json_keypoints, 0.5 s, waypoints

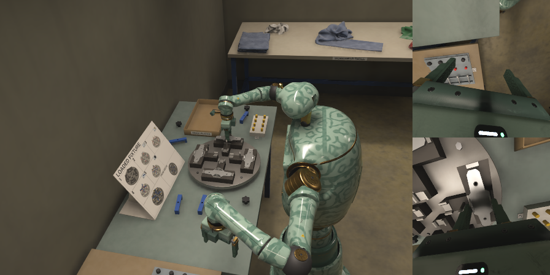R 476 -339 927, -1 0 -100, 0 -100 0, 45. L 341 451 1045, 0 0 -100, -94 34 0, 110. Base. Camera 105 1190 2126, 25 -76 -61, -97 -24 -9
{"right": {"points": [477.3, -338.5, 1046.5, 476.2, -306.1, 926.4, 476.2, -371.5, 926.6]}, "left": {"points": [340.8, 450.4, 1165.2, 280.1, 473.0, 1045.1, 402.2, 428.3, 1045.3]}, "base": [0.0, 0.0, 0.000]}

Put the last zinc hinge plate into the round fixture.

{"right": {"points": [475.2, -338.1, 1029.0, 475.4, -311.1, 908.8, 475.2, -366.3, 909.1]}, "left": {"points": [340.6, 450.5, 1165.2, 279.9, 473.1, 1045.1, 402.0, 428.4, 1045.4]}}
